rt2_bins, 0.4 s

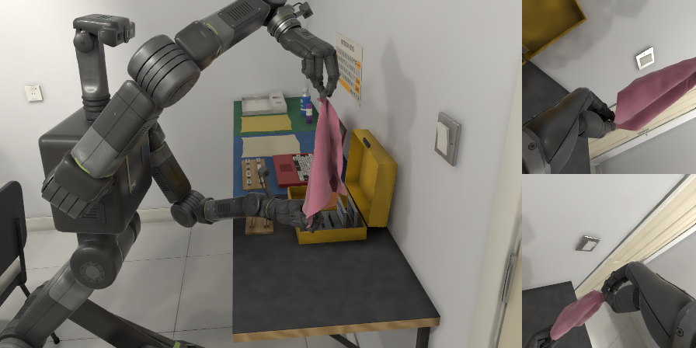R 548 -110 477, 12 -12 -99, 72 -67 17, 0, tips 17 49 121, 24 55 124, 6 54 124, -10 43 56, -22 42 51. L 522 -103 169, 16 -97 18, -99 -16 0, 0, tips 13 -38 125, 23 -48 125, 2 -48 126, -9 -40 59, -21 -39 54. Base. Camera 460 -1028 713, -5 91 -41, 100 3 -5

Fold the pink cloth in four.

0 128 120 124 134 124 130 255 128 128 128 128 128 128 128 128 128 128 128 128 128 128 128 129 134 135 142 129 123 255 128 128 128 128 128 128 128 128 128 127 127 127 127 127 127 128 128 128
